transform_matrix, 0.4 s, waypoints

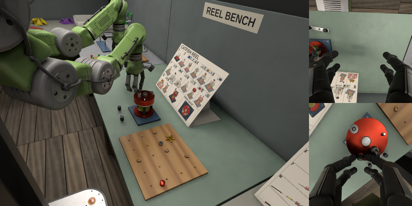R 456 195 131, 0 0 -100, -71 -71 0, 18, tips 18 -17 147, 18 17 147, -18 17 147, -18 -17 147. L 446 401 203, 0 0 -100, -1 100 0, 108, tips 18 62 147, 18 -62 146, -18 -62 147, -18 62 147. Base. Camera 191 -527 588, 38 73 -57, 90 -42 6
right matrix: 0.708 -0.706 0.003 0.456 -0.706 -0.708 -0.001 0.195 0.002 -0.001 -1.000 0.131; gripper: 0.018; thumb: 0.018 -0.017 0.147; index: 0.018 0.017 0.147; middle: -0.018 0.017 0.147; ring: -0.018 -0.017 0.147
left matrix: -1.000 -0.007 0.000 0.446 -0.007 1.000 -0.003 0.401 0.000 -0.003 -1.000 0.203; gripper: 0.108; thumb: 0.018 0.062 0.147; index: 0.018 -0.062 0.146; middle: -0.018 -0.062 0.147; ring: -0.018 0.062 0.147
base: 0.000 0.000 0.000

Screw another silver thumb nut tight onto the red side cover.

right matrix: 0.661 -0.750 0.000 0.456 -0.750 -0.661 -0.003 0.196 0.002 0.002 -1.000 0.131; gripper: 0.005; thumb: 0.018 -0.009 0.144; index: 0.018 0.006 0.143; middle: -0.018 0.007 0.144; ring: -0.018 -0.007 0.144
left thumb: 0.019 0.063 0.146; index: 0.018 -0.062 0.147
